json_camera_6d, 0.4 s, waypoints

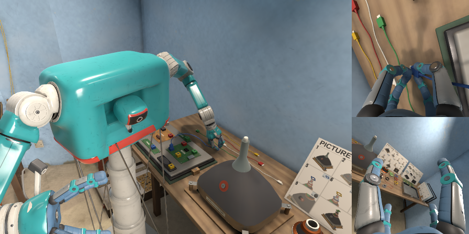R -133 164 431, 96 -7 27, 27 44 -85, 126, tips 0 -73 123, 72 0 123, 0 72 123, -72 0 123. L 238 167 1324, 37 86 35, -51 51 -69, 12, tips 0 18 122, 5 0 116, 0 -7 116, -19 0 122. Base. Camera 801, 0 -88 -47
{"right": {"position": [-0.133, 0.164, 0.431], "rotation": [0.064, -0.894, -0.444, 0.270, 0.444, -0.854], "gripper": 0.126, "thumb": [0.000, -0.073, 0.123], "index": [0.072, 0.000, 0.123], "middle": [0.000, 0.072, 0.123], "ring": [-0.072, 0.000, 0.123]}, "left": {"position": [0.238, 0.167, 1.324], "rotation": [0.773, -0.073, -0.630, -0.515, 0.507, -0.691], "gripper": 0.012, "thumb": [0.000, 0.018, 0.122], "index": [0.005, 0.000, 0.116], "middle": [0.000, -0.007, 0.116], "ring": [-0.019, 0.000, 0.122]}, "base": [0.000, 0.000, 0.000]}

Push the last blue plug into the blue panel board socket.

{"right": {"position": [-0.133, 0.165, 0.431], "rotation": [0.064, -0.893, -0.445, 0.270, 0.445, -0.854], "gripper": 0.126, "thumb": [0.000, -0.073, 0.123], "index": [0.072, 0.000, 0.123], "middle": [0.000, 0.072, 0.123], "ring": [-0.072, 0.000, 0.123]}, "left": {"position": [0.184, 0.151, 1.325], "rotation": [0.778, 0.079, -0.623, -0.627, 0.147, -0.765], "gripper": 0.000, "thumb": [0.000, -0.001, 0.111], "index": [-0.006, 0.000, 0.108], "middle": [0.000, 0.006, 0.107], "ring": [0.009, 0.000, 0.103]}, "base": [0.000, 0.000, 0.000]}
